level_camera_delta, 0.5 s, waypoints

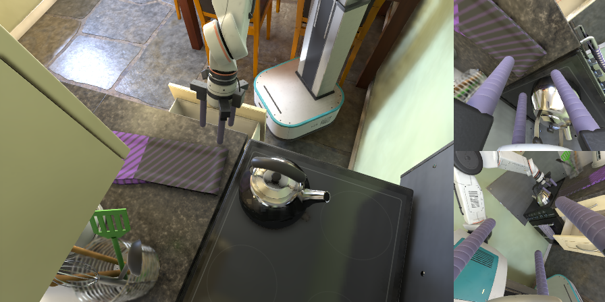R -110 439 1007, 27 7 -96, -95 -14 -28, 116. L -89 595 352, -20 94 -29, 75 34 57, 74. Camera 1633, -10 90 43, 99 11 0

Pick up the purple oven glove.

R500500500500500500500 L428542459479542474496
